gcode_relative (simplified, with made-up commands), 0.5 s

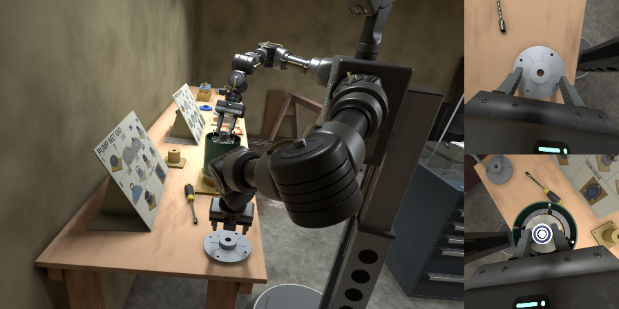R 478 -34 220, 4 50 -86, 100 -6 1, 39. L 324 337 69, 10 -44 -89, -98 -21 -1, 74. Base. Camera 179 981 575, 23 -89 -39, -95 -29 10

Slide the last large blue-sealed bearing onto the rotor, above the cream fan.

T1 G91 G1 X0.3 Y0.3 Z-8.3 A-0.6 B0.2 C0.1 S28.7
